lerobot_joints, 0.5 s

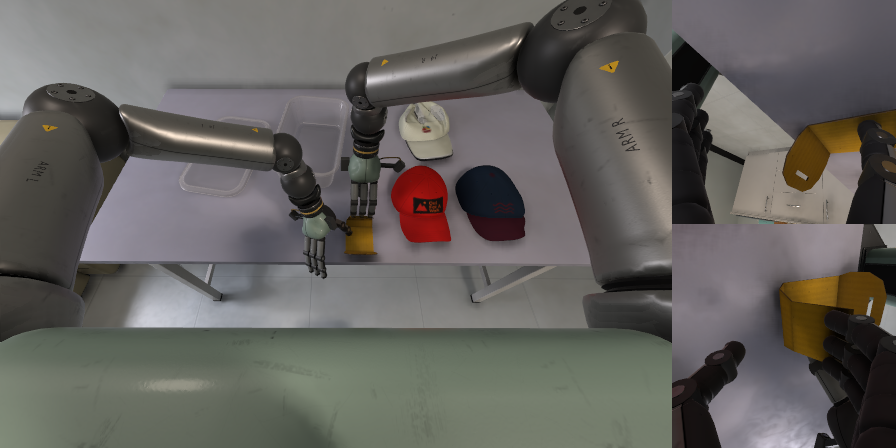R joints 102 8 -126 78 -65 33 -20, 520 -68 842, -28 0 -96, -96 2 28, 68, tips 0 -44 145, 23 42 147, 0 42 146, -23 42 147. L joints 87 22 -116 99 -50 15 -48, 406 9 773, -31 -32 -89, 82 -57 -8, 126, tips 0 76 144, 23 -74 147, 0 -74 147, -23 -74 147. Torso joints 704. Base. Head 0 60. Camera 121 1 1413, 50 0 -87, 0 -100 0
{"right_j1.pos": 101.5, "right_j2.pos": 7.6, "right_j3.pos": -125.7, "right_j4.pos": 77.5, "right_j5.pos": -64.7, "right_j6.pos": 33.5, "right_j7.pos": -20.1, "right_grip.pos": 54, "right_thumb_x.pos": 0.0, "right_thumb_y.pos": -43.9, "right_thumb_z.pos": 145.0, "right_index_x.pos": 23.0, "right_index_y.pos": 42.1, "right_index_z.pos": 146.6, "right_middle_x.pos": 0.0, "right_middle_y.pos": 42.2, "right_middle_z.pos": 146.5, "right_ring_x.pos": -23.0, "right_ring_y.pos": 42.2, "right_ring_z.pos": 146.7, "left_j1.pos": 86.5, "left_j2.pos": 22.5, "left_j3.pos": -115.6, "left_j4.pos": 98.7, "left_j5.pos": -50.0, "left_j6.pos": 15.5, "left_j7.pos": -47.7, "left_grip.pos": 100, "left_thumb_x.pos": 0.0, "left_thumb_y.pos": 76.0, "left_thumb_z.pos": 144.3, "left_index_x.pos": 23.0, "left_index_y.pos": -74.1, "left_index_z.pos": 146.5, "left_middle_x.pos": 0.0, "left_middle_y.pos": -74.1, "left_middle_z.pos": 146.5, "left_ring_x.pos": -23.0, "left_ring_y.pos": -74.1, "left_ring_z.pos": 146.5, "t1.pos": 703.6, "forward.pos": 0.0, "left.pos": 0.0, "turn_left.pos": 0.0, "pan.pos": 0.1, "tilt.pos": 60.0}

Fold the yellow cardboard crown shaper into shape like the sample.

{"right_j1.pos": 95.2, "right_j2.pos": 4.3, "right_j3.pos": -128.4, "right_j4.pos": 71.4, "right_j5.pos": -66.3, "right_j6.pos": 42.2, "right_j7.pos": -24.3, "right_grip.pos": 55, "right_thumb_x.pos": 0.0, "right_thumb_y.pos": -43.8, "right_thumb_z.pos": 145.1, "right_index_x.pos": 23.0, "right_index_y.pos": 41.8, "right_index_z.pos": 146.6, "right_middle_x.pos": 0.0, "right_middle_y.pos": 41.9, "right_middle_z.pos": 146.5, "right_ring_x.pos": -23.0, "right_ring_y.pos": 42.0, "right_ring_z.pos": 146.7, "left_j1.pos": 86.3, "left_j2.pos": 21.6, "left_j3.pos": -115.9, "left_j4.pos": 97.3, "left_j5.pos": -50.9, "left_j6.pos": 16.6, "left_j7.pos": -47.4, "left_grip.pos": 100, "left_thumb_x.pos": 0.0, "left_thumb_y.pos": 73.0, "left_thumb_z.pos": 146.3, "left_index_x.pos": 23.0, "left_index_y.pos": -74.1, "left_index_z.pos": 146.5, "left_middle_x.pos": 0.0, "left_middle_y.pos": -74.1, "left_middle_z.pos": 146.5, "left_ring_x.pos": -23.0, "left_ring_y.pos": -74.1, "left_ring_z.pos": 146.5, "t1.pos": 703.3, "forward.pos": 0.0, "left.pos": 0.1, "turn_left.pos": 0.0, "pan.pos": 0.1, "tilt.pos": 59.9}
